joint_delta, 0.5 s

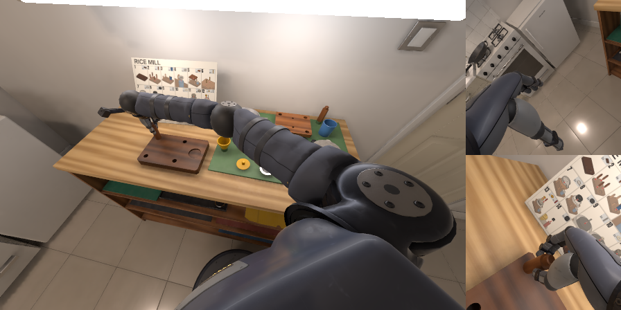R joints 79 2 -79 45 42 -71 64, 742 -39 86, 0 -1 -100, 96 -28 0, 20, tips 16 29 124, 24 63 125, 6 64 125, -10 43 56, -22 42 51. L joints 63 130 -66 136 76 -52 49, 300 500 200, 0 0 -100, -88 -48 0, 96, tips 15 12 123, 21 -106 124, 4 -106 125, -13 -107 122, -28 -104 102. Torso joints 711. Base. Head -34 52. Camera 113 -42 556, 52 -35 -78, -56 -83 0

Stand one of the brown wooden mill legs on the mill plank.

R499500499501500500501513t500493500i500508500m500508500r500500501l501499501 L500500500500501500499500 B500500500
